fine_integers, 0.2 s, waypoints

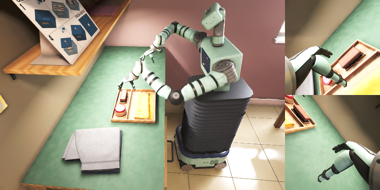R 497 -239 153, 0 0 -100, 100 0 0, 81, tips 13 -11 103, 18 89 104, 3 89 105. L 653 82 131, 1 0 -100, -100 9 -1, 81, tips 13 10 103, 18 -89 104, 3 -89 105. Base. Camera 563 1091 879, -1 -78 -63, -100 3 -3
49709,-23934,15350,22180,22192,40,8060,1283,-1071,10312,1760,8898,10427,317,8919,10522,65290,8188,13051,-21168,23128,-77,8060,1266,1044,10327,1776,-8903,10424,310,-8920,10544,0,0,0

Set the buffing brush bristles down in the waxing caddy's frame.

49705,-23925,15312,22175,22183,17,8060,1292,-1092,10357,1754,8932,10442,323,8941,10519,62390,11257,14392,-21446,23026,20,8060,1278,1021,10339,1765,-8878,10472,315,-8942,10541,-2,12,-1
